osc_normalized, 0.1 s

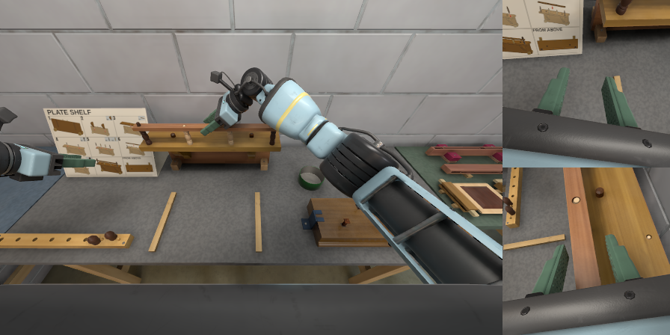R 616 147 1090, 4 78 -62, 100 0 7, 46. L 466 460 1079, 67 -19 -71, -29 -96 -3, 41. Base. Head 0 47. Camera 143 1 1399, 68 0 -73, 0 -100 0

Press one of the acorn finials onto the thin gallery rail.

[-0.004, -0.044, 0.083, -0.001, 0.001, -0.008, 0.16, -0.074, -0.005, -0.065, 0.018, 0.036, -0.105, 0.25, 0.000, 0.000, 0.000, 0.000, 0.000]
